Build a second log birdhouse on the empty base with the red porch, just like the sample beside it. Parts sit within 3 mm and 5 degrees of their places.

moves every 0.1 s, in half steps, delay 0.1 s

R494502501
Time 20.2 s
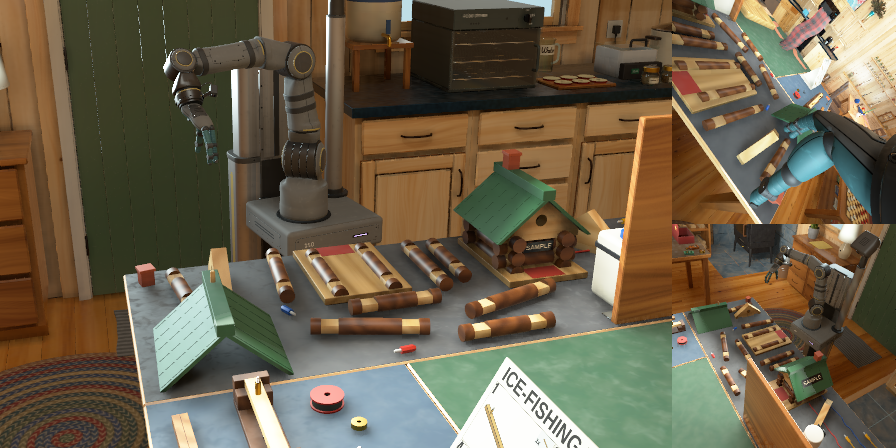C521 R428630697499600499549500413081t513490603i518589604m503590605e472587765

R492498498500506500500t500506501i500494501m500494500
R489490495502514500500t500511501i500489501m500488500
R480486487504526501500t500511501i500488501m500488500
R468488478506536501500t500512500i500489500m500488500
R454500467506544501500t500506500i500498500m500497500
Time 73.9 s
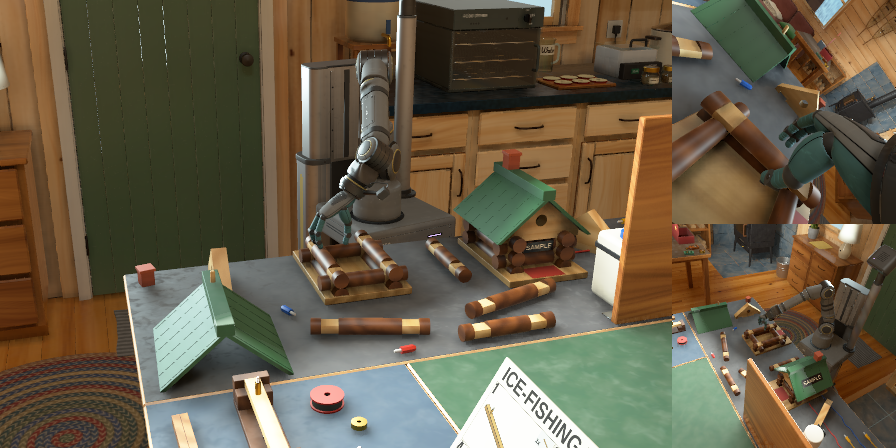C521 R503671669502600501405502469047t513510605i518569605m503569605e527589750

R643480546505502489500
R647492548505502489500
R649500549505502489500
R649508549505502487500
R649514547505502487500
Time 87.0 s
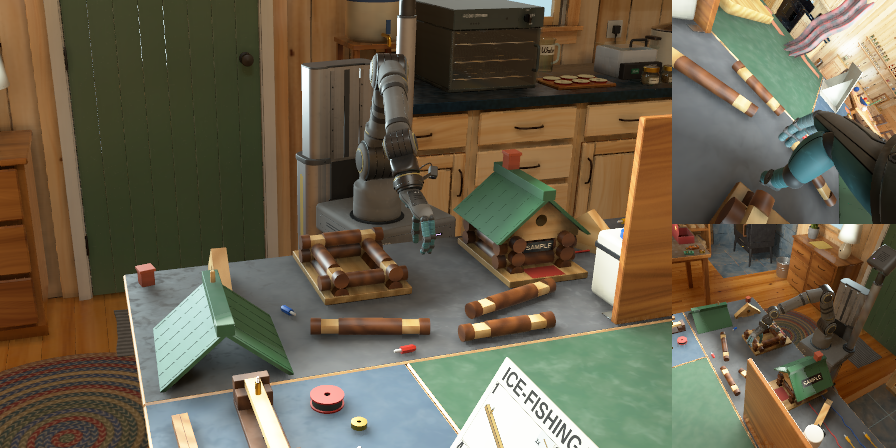C521 R549665647500600500530500405047t512510605i518569606m504570605e535591745

R613522387482500496500
R613524387481500495500
R611530386481500494500
R610534390481500494500
R604542397481500494500
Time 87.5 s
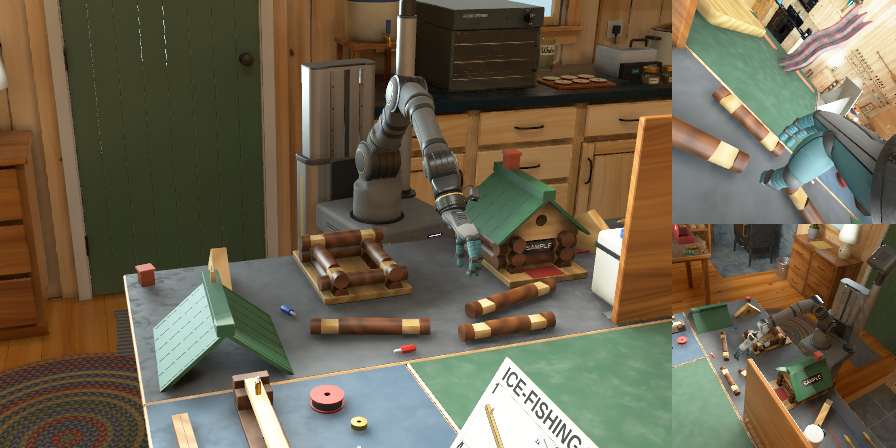C521 R572669623503599489530489405047t512510605i518569606m504570605e545602728

R594548407481500494500
R573550427482500496500
R551548448484498496500
R527536471
hold
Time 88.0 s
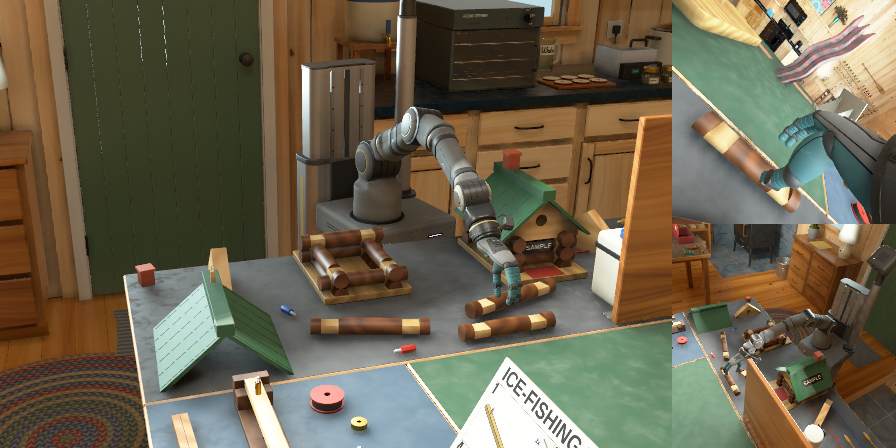C521 R587676609506598480529479407047t512510605i518569606m504570605e554618716

hold
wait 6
R498498500
hold
hold
R499514498499502498500
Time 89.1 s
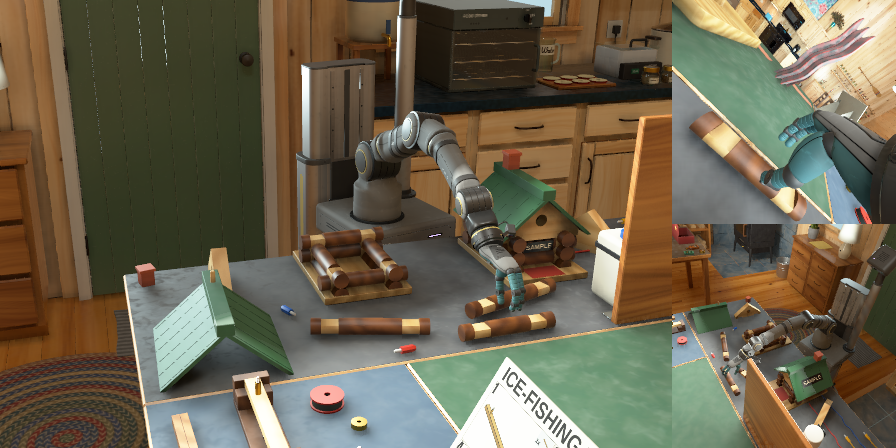C521 R588679607507597477530476407047t512510605i518569606m504570605e555621714

R499532498
R499552498
R500558498
R500554498
R500546500
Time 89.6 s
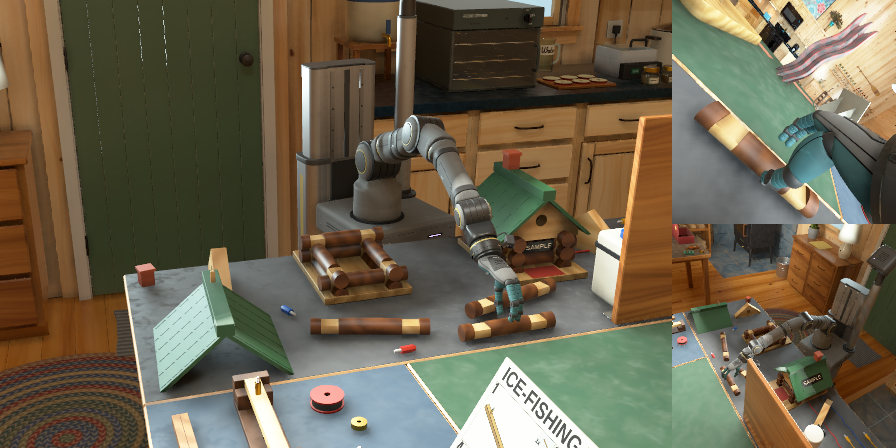C521 R588685607507597477529475407047t512510605i518569606m504570605e555623713

R500528500
hold
hold
hold
hold
R498500500t500503500i500497500m500497500
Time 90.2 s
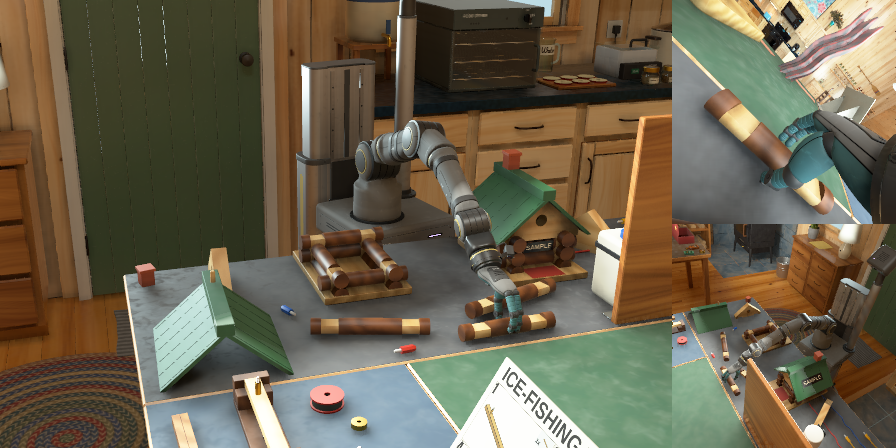C521 R588691607507597477529475407047t512510605i518569606m504570605e555625712

Rt500505500i500495500m500495500
Rm500495500
Rt500504500i500495500m500495500
Rt500504500i500494500m500495500
R500500500t500505500i500494500m500495500
Rt500505500i500494500m500495500
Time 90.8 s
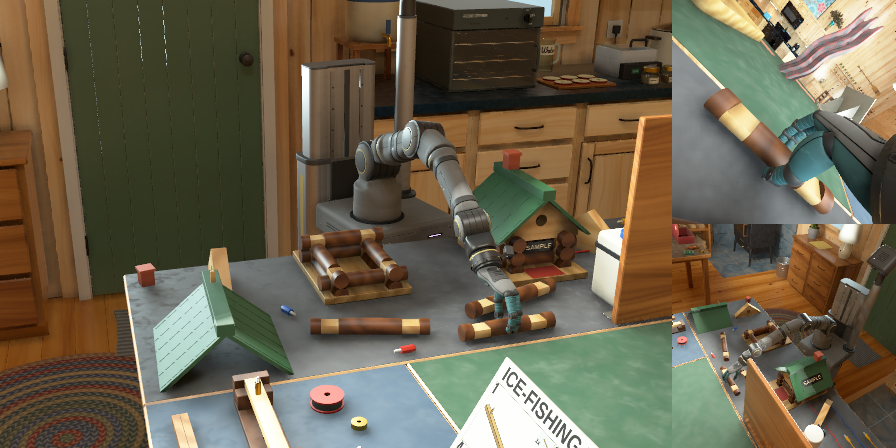C521 R588691606507597477529475407035t512515605i518562606m504563605e555625712

Rt500500499i500499500m500495500
Rt501506499i500495499m500498500
Rt501516496i499490497m500496498
Rt502525493i499485495m500494497
Rt502525492i499484495m500493497
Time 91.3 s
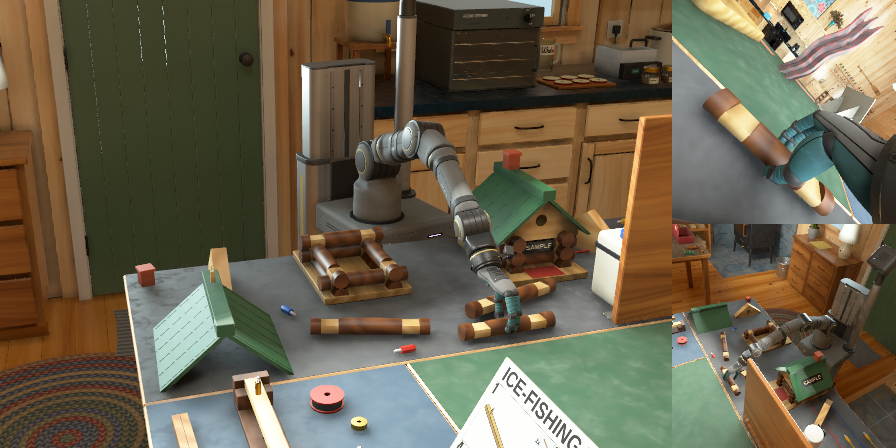C521 R588691606507597477529475407031t513516605i518559606m504560606e555625712

R498496500t502525492i500484495m500492497
R498476501
R493452504i500483495
R476424515
R454408528
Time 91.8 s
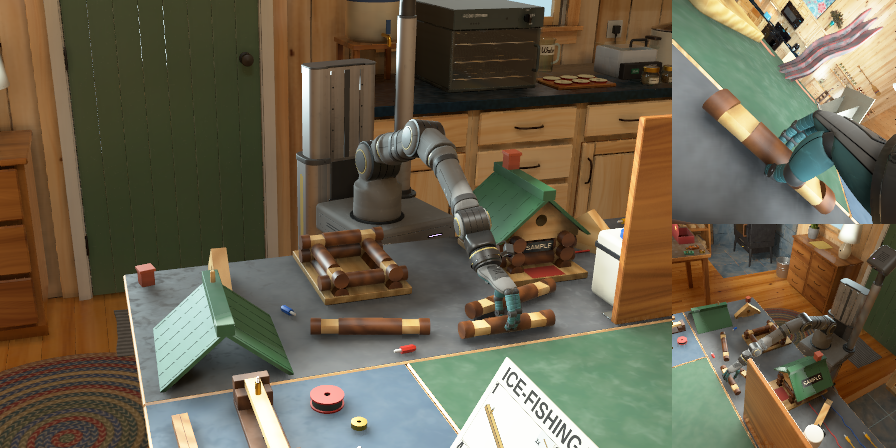C521 R588689607508597477529475407028t512518604i518559605m503559605e554624712

R428406547
R408414561
R393430572
R385442578
R381454581
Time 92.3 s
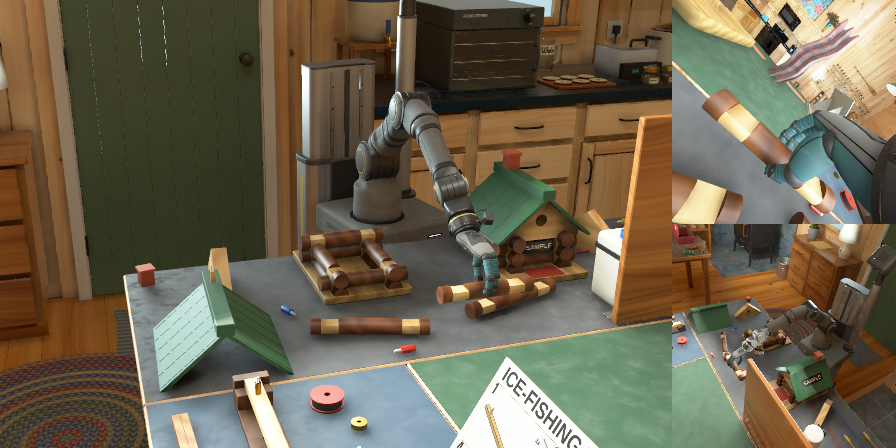C521 R576673615508597476528475407028t512519604i518559605m503559605e545608721

R378462585
R376472584
R373478586
R373486586
R373492586e442470581
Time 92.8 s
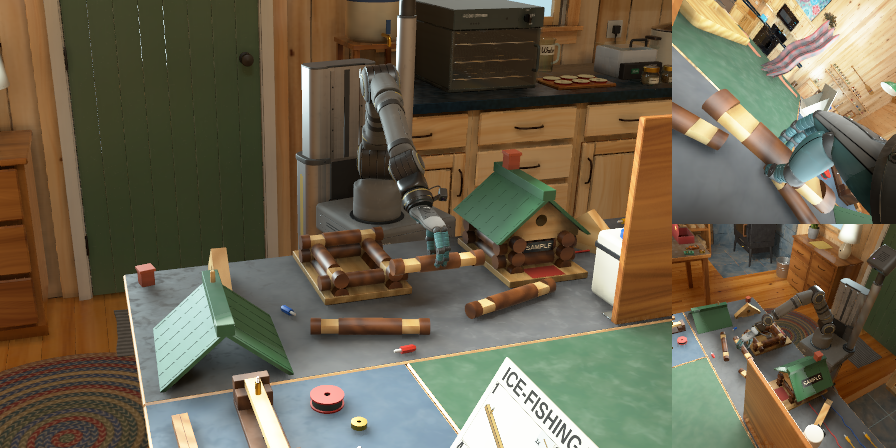C521 R553666630508597476528475407028t512519604i518559605m503560605e528595735

R373500586e460476577
R374508584e475480570
R381518579
R393528570t503524493
R420536553
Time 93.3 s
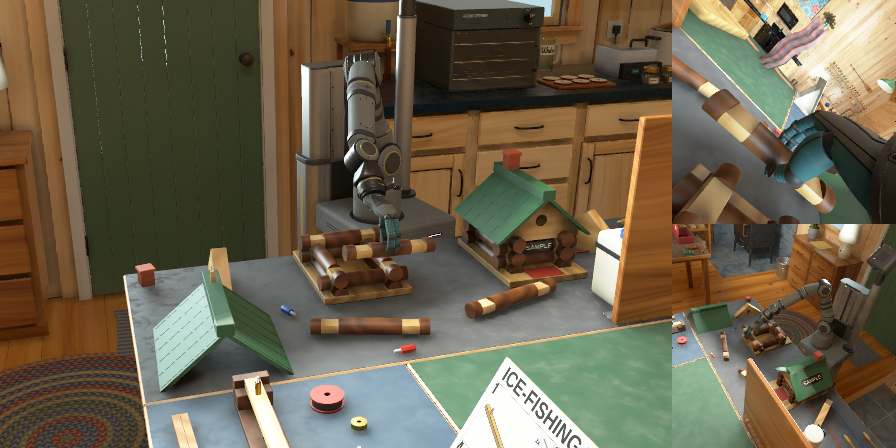C521 R531666644507597476529475407028t512519604i518559605m503560605e520590749

R446540537
R471530520
R486518509
hold
hold
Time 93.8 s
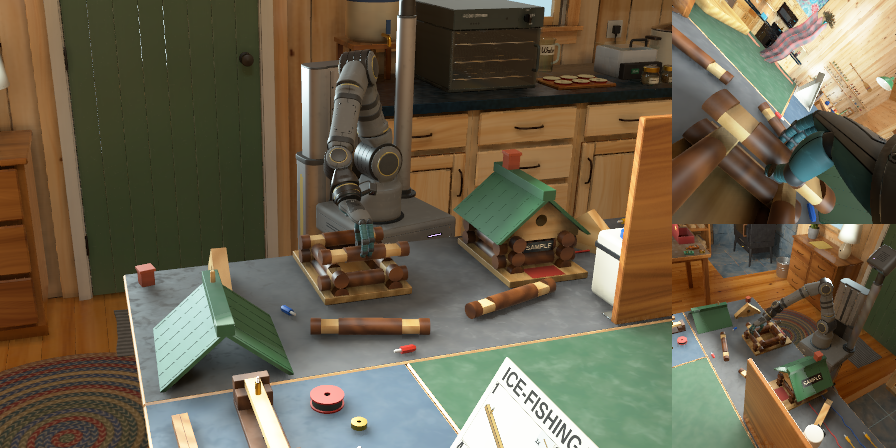C521 R518672653508597476529475407028t512518604i518558605m503559605e517590752

hold
hold
R500502498499500498500
R500506500493502494500
R500510500492502492500
R500514500
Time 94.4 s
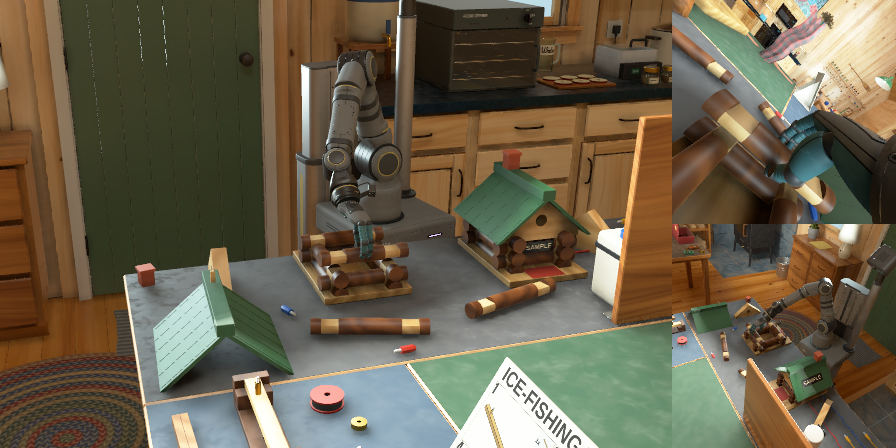C521 R518673653509596475528474408028t512518604i518558605m503559605e516591752

R500514500
R500516500
R500516500
R500516500
R500516498
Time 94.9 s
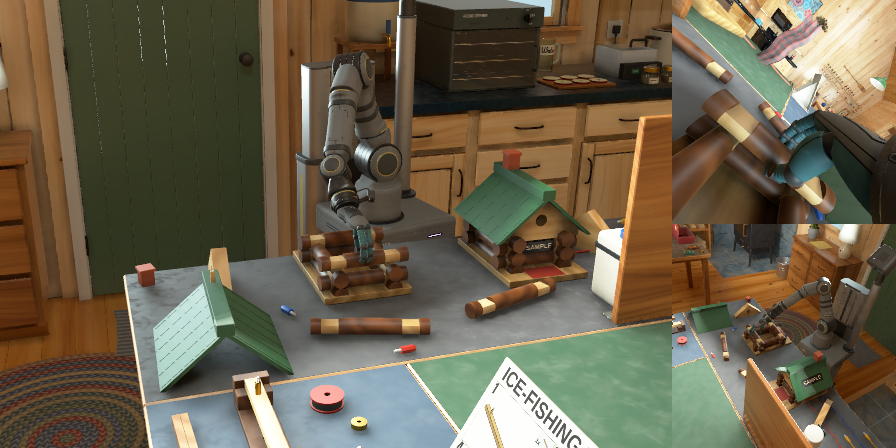C521 R518675653511596473527471408028t512518604i518558605m503559605e513592751

R500516498
R500514498
hold
hold
hold
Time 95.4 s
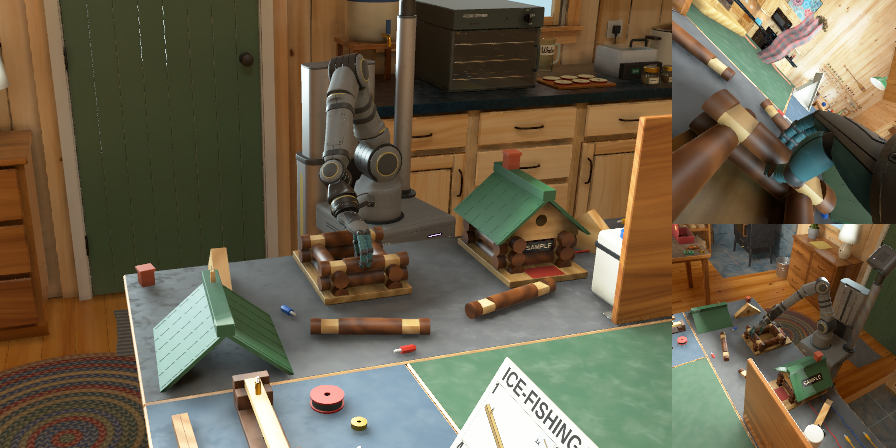C521 R518678653511596473527471408028t512518604i518558605m503559605e511593750

hold
Rt503517496i499488497m500494499
R500500500t501505499i500496499m500498499
Rt500499500i500501500m500501500
Rt500499500i500501500m500501500
Rt500498500i500502500m500502500
Rt500498500i500502500m500502500
Rt500495500i500505500m500505500
Rt500496500m500504500
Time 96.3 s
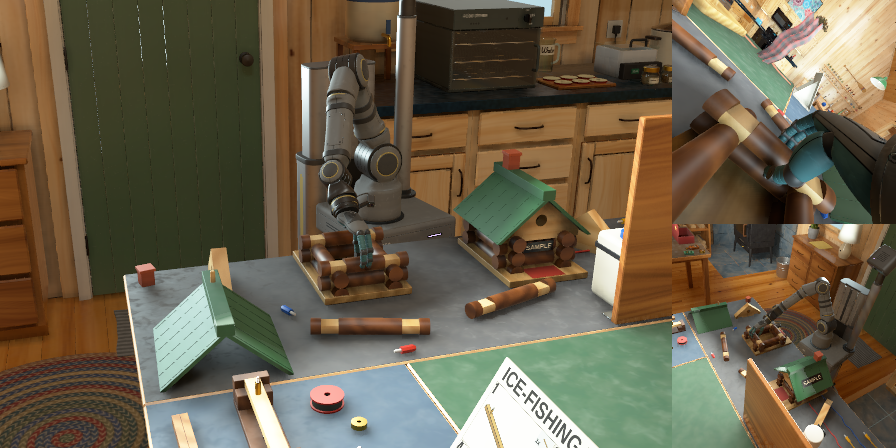C521 R518678653511596473527471408034t512516604i518562606m503562605e511593750

Rt500498500m500502500
hold
R500486498t501497500i500504500m500504500
R500466498
R501440486504504501500
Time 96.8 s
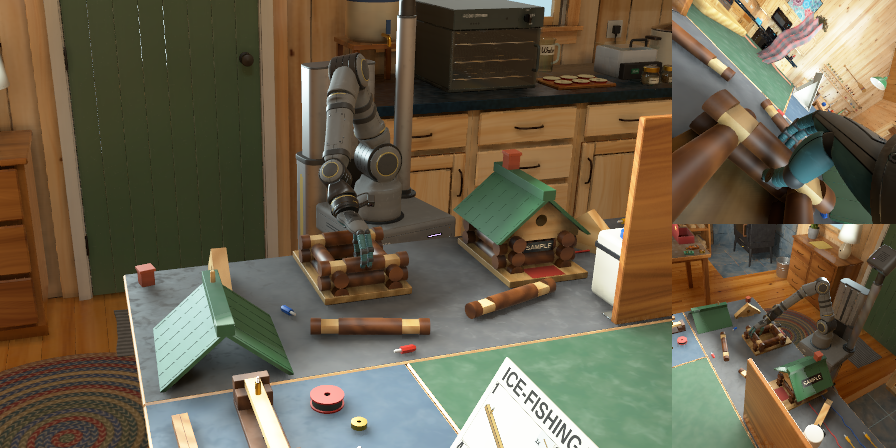C521 R518678653511596473527471408041t512512604i518566606m503566605e511593750

R504420466510508502500t500498500
R505422433515514506500
R506438397517518506500
R506466370519522506500
R506492351521524507500
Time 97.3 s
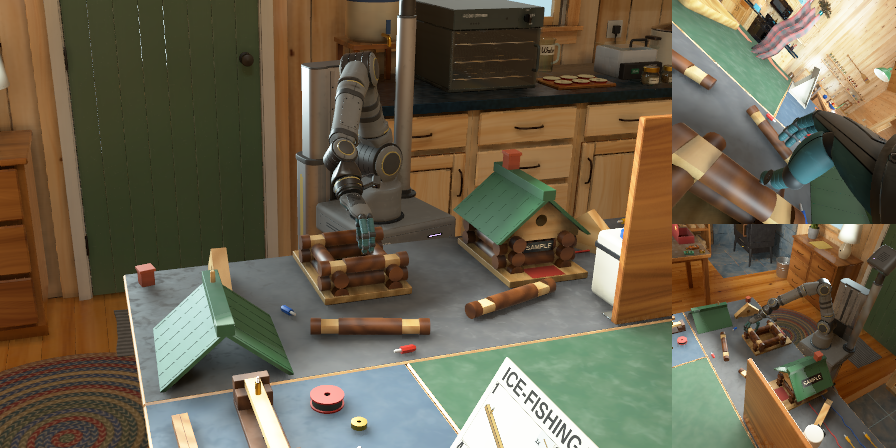C521 R519665644508598479522478405048t513509604i518569606m503570605e517591749

R507514348521524507500
R509532348521524507500
R508548358519522506500
R509562375519520506500
R509570401517518506500
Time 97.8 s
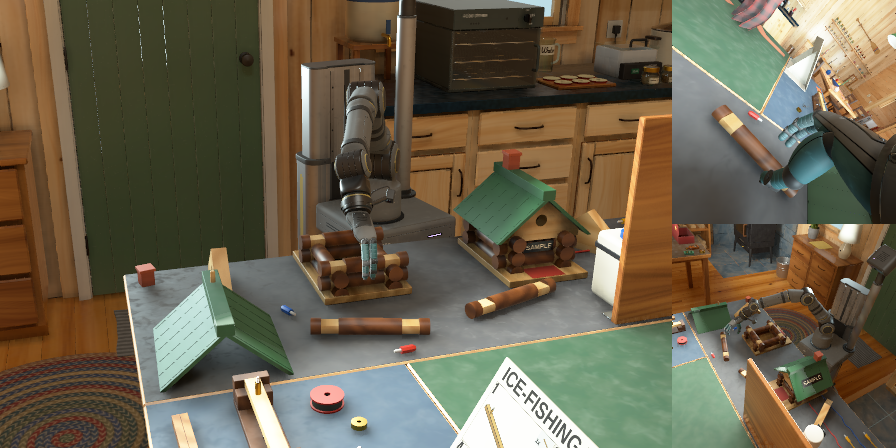C521 R519668616503600493508493401048t513509604i518569606m503570605e521604724

R507568434513514505500
R505554462508510502500
R502534482
hold
hold
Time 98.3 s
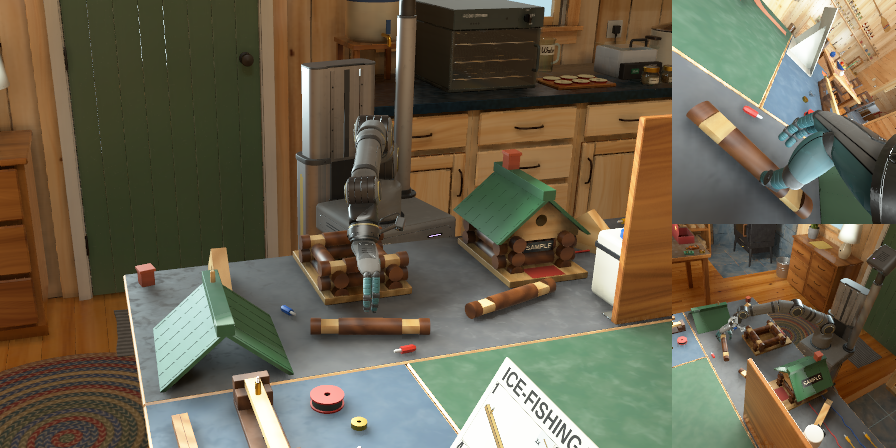C521 R520678606501600500501500400048t513509604i518569606m503570605e525621709

hold
hold
R500518500
R498534500500500502500
R498554501
R498562500
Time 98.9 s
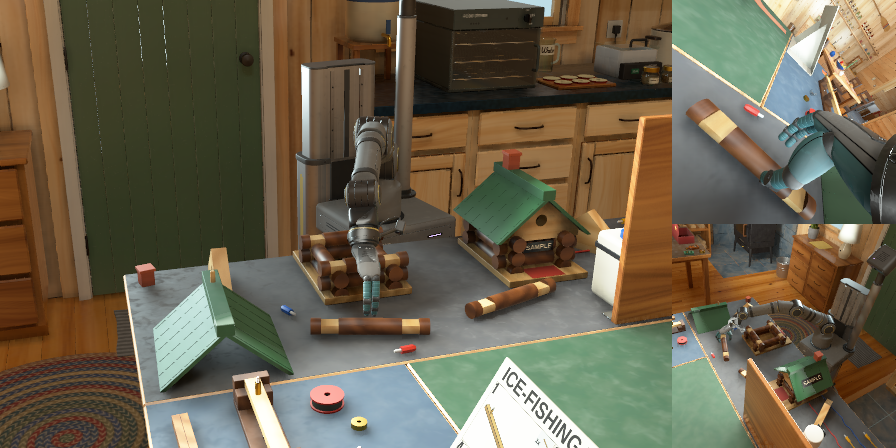C521 R520681606501600500501500400048t513509604i518569606m503570605e525622709

R500560502
R500548500
R500532500
hold
hold
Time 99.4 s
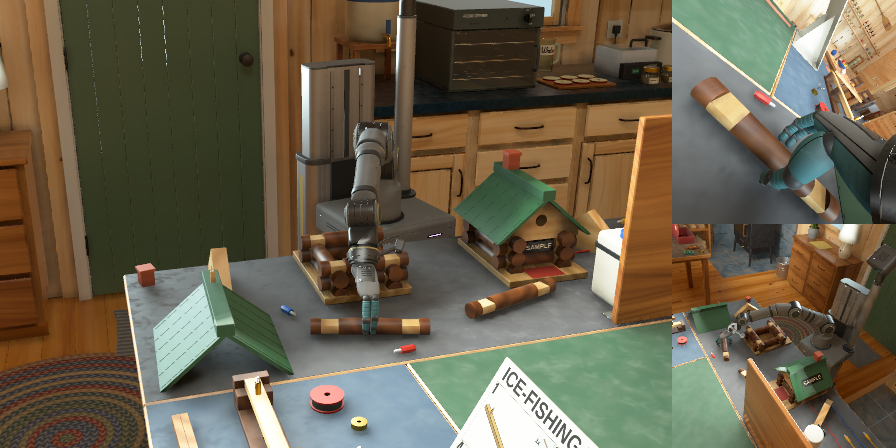C521 R520691606500600500501500400048t513509604i518569606m503570605e525625707

hold
hold
R502498500t500503500i499497500m500497500
R502498500500502500500t500506500i499495500m500495500
Rm500495500
Rt500505500i500495500m500495500
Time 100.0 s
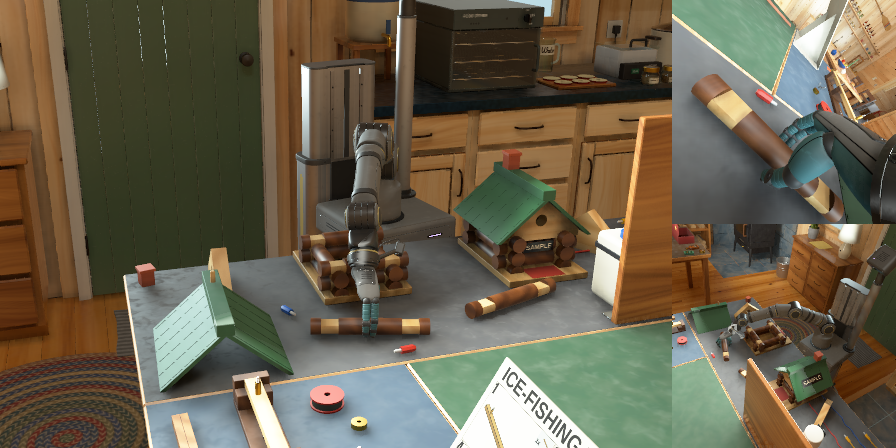C521 R520692606500600500500500400041t513512604i517566606m503566605e525625707

R500498500t500504500i500494500m500495500
Rt500504500m500495500
Rt500504500i500494500m500495500
Rt500501500i500499500m500495500
Rt500504499i500496499m500499499
Rt501514497i500491498m500497499
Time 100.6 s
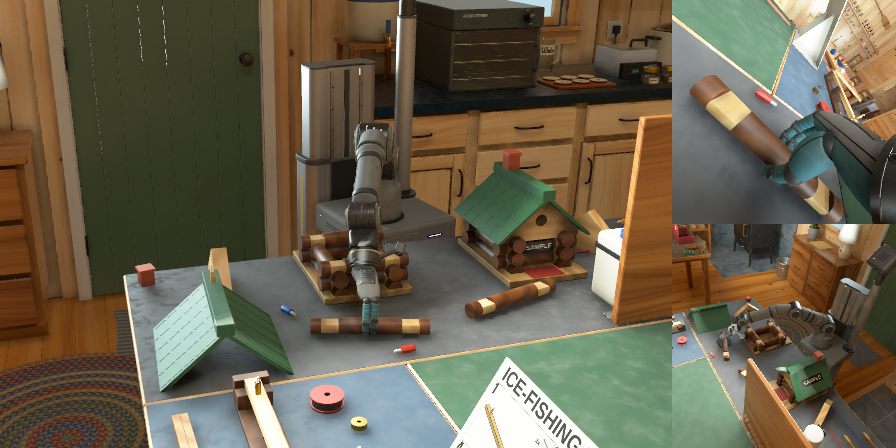C521 R520691606500600500500500400031t513516605i517560606m503559606e525625707

Rt502524494i500485496m500494498
Rt502525493i500485496m500493498
R500494500i499483495m500491497
R500476500500502500500
R499450504500506500500t502524492
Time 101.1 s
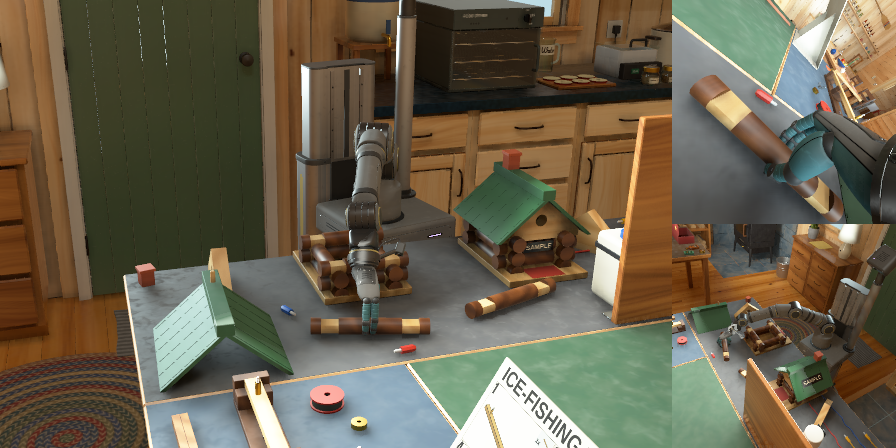C521 R520691606500600500500500400028t513519604i518559605m503559605e525625707

R494420515500518500500
R491398531500530500500
R482392551500540500500
R476396568500548500500
R468412583500552500500
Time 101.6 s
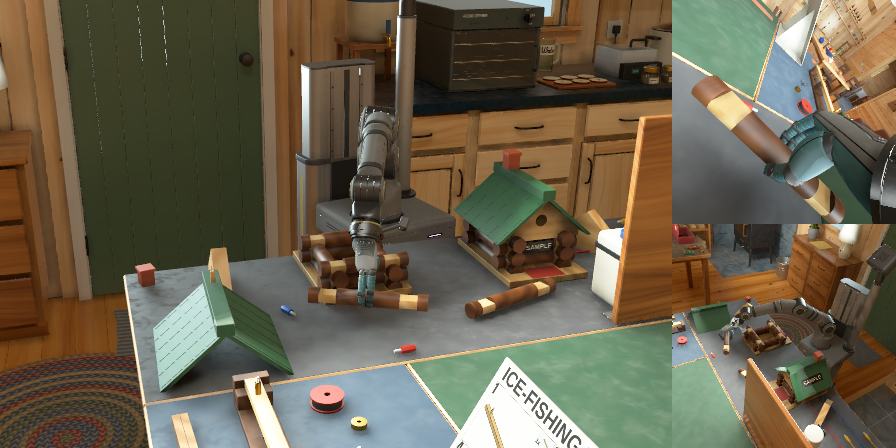C521 R519676610500600500485500401028t513519604i517559605m503559605e529616712

R464426594500554500500
R460440602502554500500
R459452607502554500500
R458462609502552500500
R458472611502552500500
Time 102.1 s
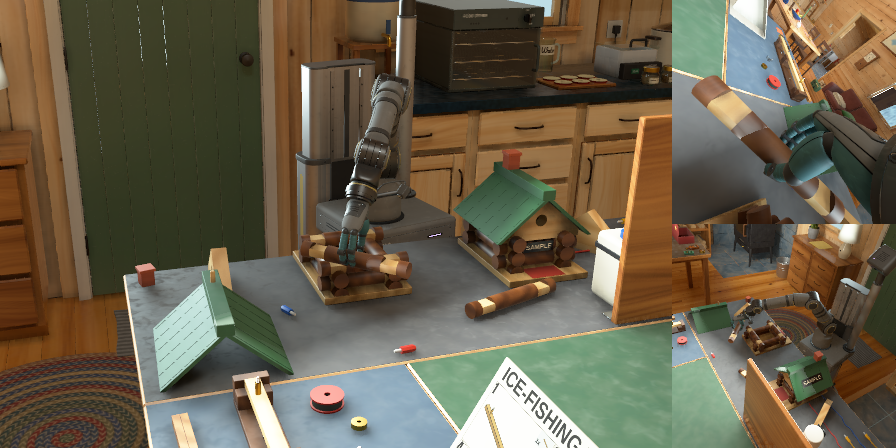C521 R513664626500600499456499410028t513519604i517559605m503559605e536601726

R458480611500552500500
R458488609502554500500
R459494607502554500500
R459502605502554500500
R462510600502554500500
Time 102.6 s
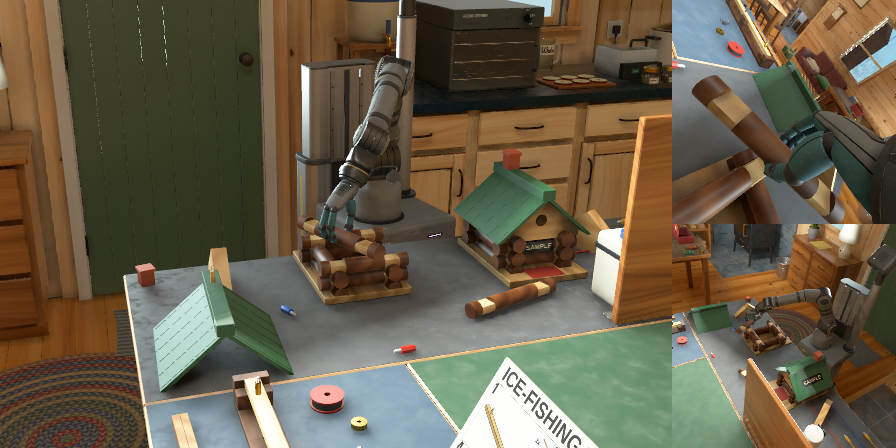C521 R504660648500600499426500433028t513519604i517559605m503559605e538593741

R464520594502554500500
R469528581502550500500
R474534566502546500500
R483534545500538500500
R489532528500530500500
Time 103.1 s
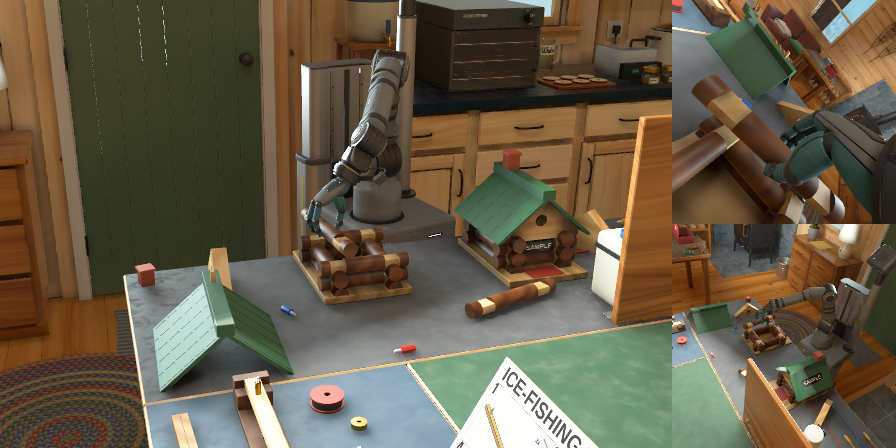C521 R498664664500600500408500460028t513519604i517559605m503559605e536590749

R495522513
hold
R500504502502504500500
hold
hold
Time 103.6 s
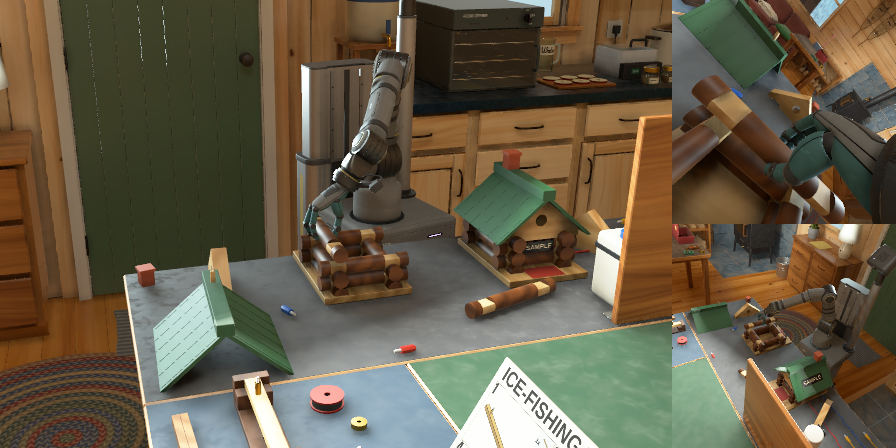C521 R497668667500600500404500470028t513519604i517559605m503559605e538590748

Rt501524492
R500500498
R502504500498498500500
R502510500496496499500
R501514502
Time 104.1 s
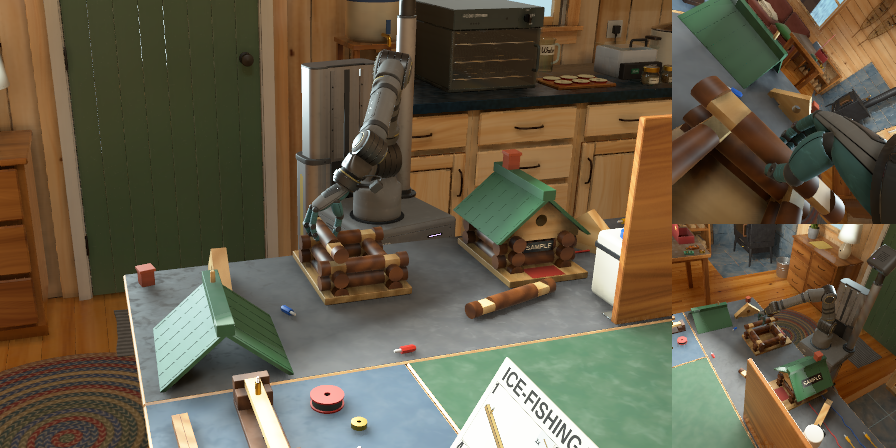C521 R497668667500600500405500470028t513519604i517559605m503559605e538590748

R502514500
R500514500
R500516500
R500516500
R500516500
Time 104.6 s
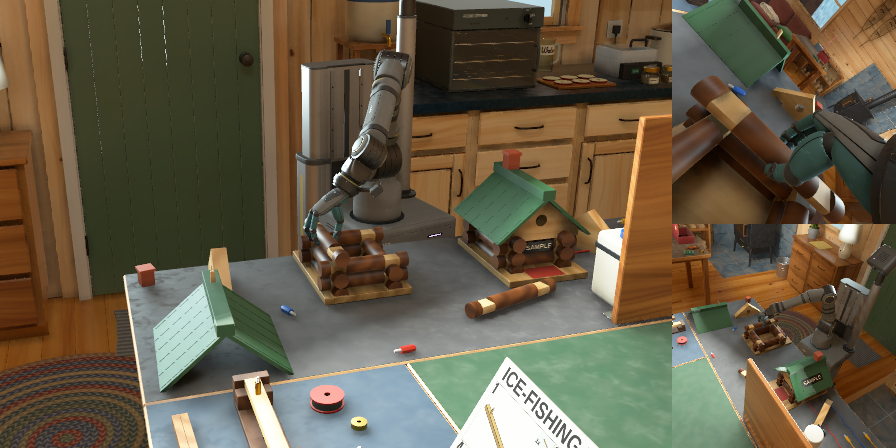C521 R497671667500600498405500469028t513519604i517559605m503559605e538590748

R500516500
R500516498
R500514498
hold
hold
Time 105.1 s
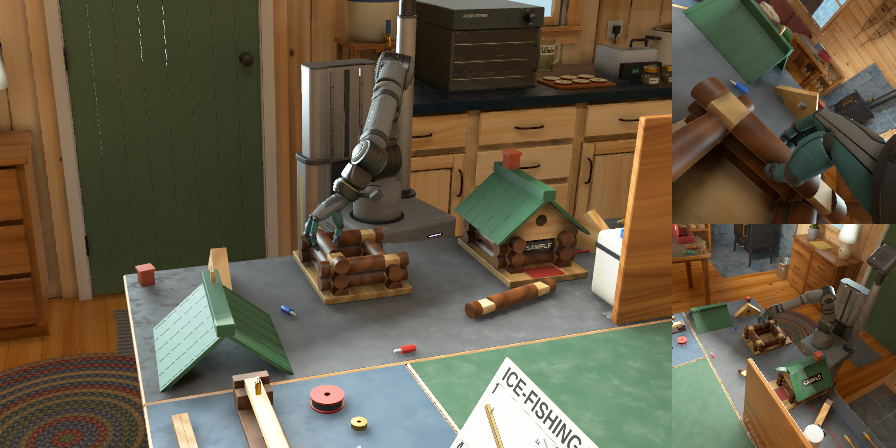C521 R497674667500600498405500469028t513519604i517559605m503559605e539591746

R500502500
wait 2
Rt500515496i500489497m501495498
Rt500503500i500498500m500499500
R500500500500500502500t500499500i500501500m500501500
Rt500499500i500502500m500502500
Rt500499500i500502500m500502500
R500500498t500498500i500502500m500503500
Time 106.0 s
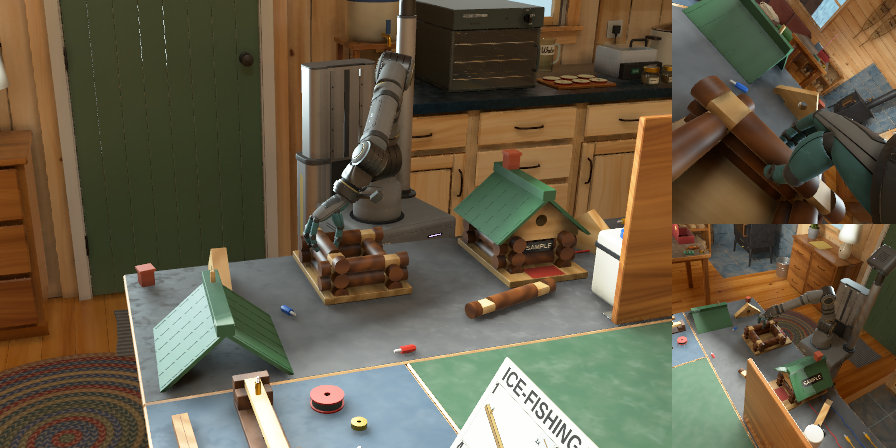C521 R497674668500600498405499469032t513517604i517561606m503561605e539591746

Rt500495500i500505500m500505500
Rt500496500m500503500
Rt500498500i500503500m500502500
hold
R500486500t500496500i500504500m500504500
R500464500
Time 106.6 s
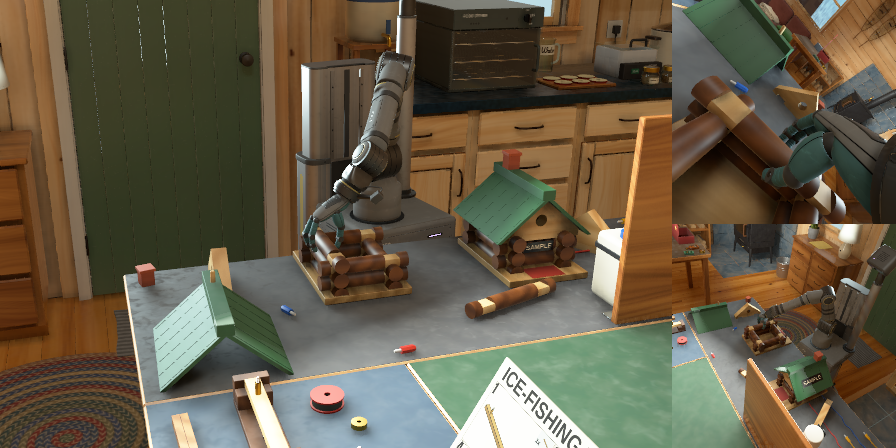C521 R497674667500600498405499469040t512513604i517566606m503565605e539591746

R504444499500492498500t500497500
R513430495503480497500
R529432490503468495500
R549442485503458495500
R569456479503452495500
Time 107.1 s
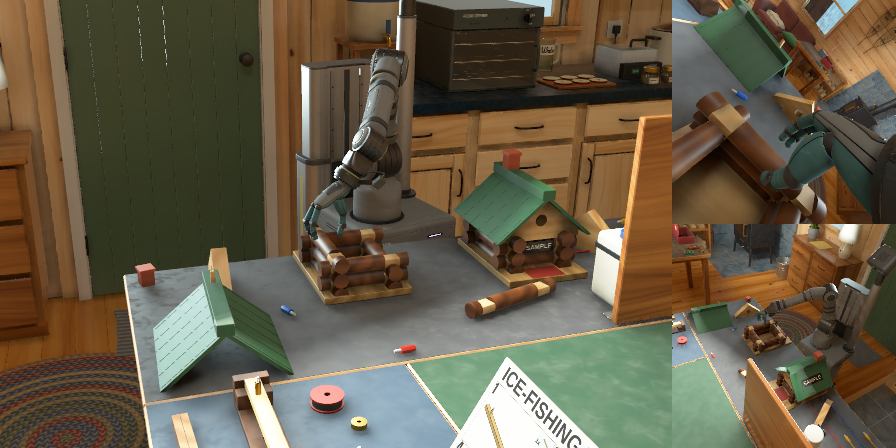C521 R499665667501600499408500462047t512509604i517569606m503569605e535589752

R584468474505448495500
R595480471505446495500
R604488469506446493500
R612494467506446493500
R617498464505446495500
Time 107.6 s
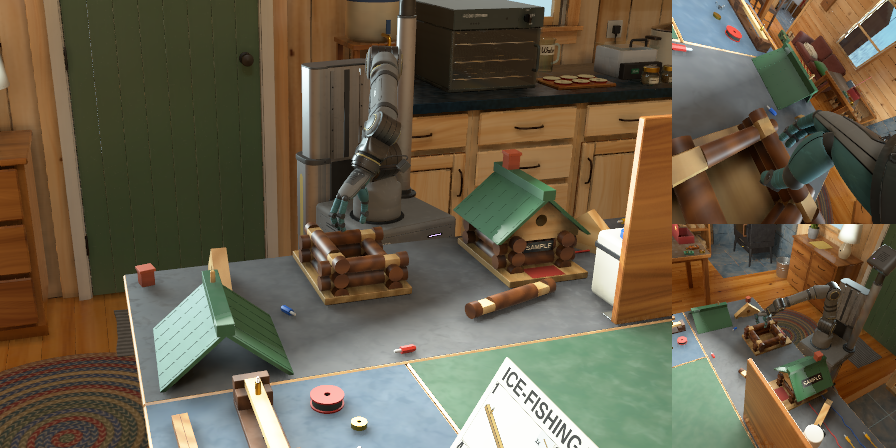C521 R514659663504600503425505434047t512509604i517569606m503569605e533588756

R622502463505446495500
R624508463507446496500
R626512463507446496500
R628514462507446496500
R628516462507446497500
